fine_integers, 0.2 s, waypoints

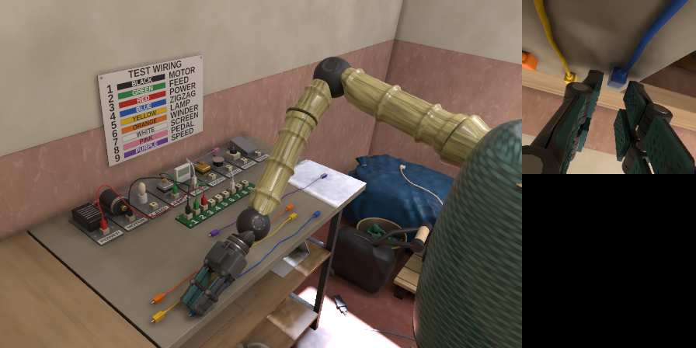R 635 192 35, 17 85 -50, -98 20 0, 24. Base. Camera 238 750 773, 36 -79 -50, -89 -46 7
63498,19175,3500,-13933,17112,8063,2366,0,0,0

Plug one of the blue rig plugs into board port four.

63516,19152,3284,-13931,17110,8044,2366,-22,0,1
